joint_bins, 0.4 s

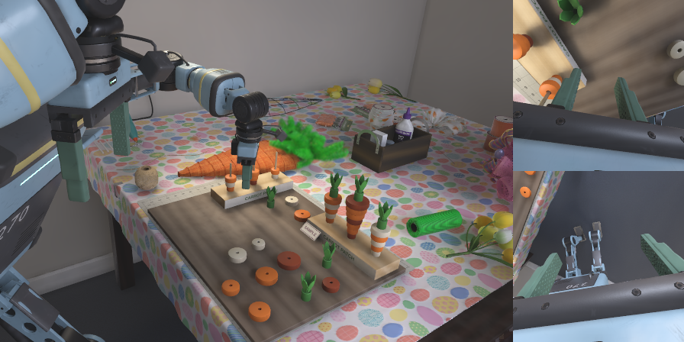R joints 159 43 -82 103 -50 115 -109, 378 -210 454, 0 0 -100, 0 -100 0, 110. L joints 130 69 -105 105 92 -84 37, 480 396 125, 0 0 -100, 3 -100 0, 47. Torso joints 375. Base. Camera 610 -663 704, -9 88 -46, 99 12 5

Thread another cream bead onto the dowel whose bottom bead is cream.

128 128 128 128 128 128 128 255 110 81 134 115 124 140 163 110 128 128 128 128
